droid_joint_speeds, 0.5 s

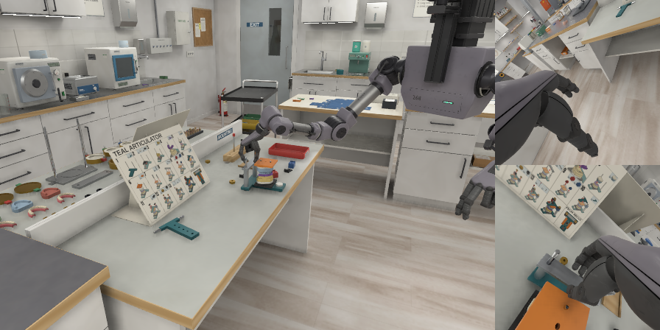R joints 37 16 67 -11 -82 46, 618 -478 122, -5 6 -100, 59 -81 -8, 29, tips 15 25 124, 23 70 125, 5 69 125, -12 42 59, -27 39 54. L joints 7 40 129 40 -89 16, 470 360 214, 0 0 -100, -98 17 0, 96, tips 15 10 124, 26 -103 125, 5 -104 125, -11 -40 66, -27 -37 59. Torso joints 733. Base. Camera 1418 652 650, -53 -76 -37, -82 57 0

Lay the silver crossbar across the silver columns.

[0.02, 0.01, -0.02, 0.01, 0.00, -0.01, 0.66, 0.000, -0.002, 0.001, 0.000, 0.000, 0.000, 0.000, 0.000, 0.000, 0.000, -0.002, 0.008, 0.000, -0.002, 0.006, 0.00, 0.00, 0.00, 0.00, 0.00, 0.00, 0.00, 0.000, 0.000, 0.000, 0.000, 0.000, 0.000, 0.000, 0.000, 0.000, 0.000, 0.000, 0.000, 0.000, 0.000, 0.000, 0.000, 0.000, 0.000, 0.000]
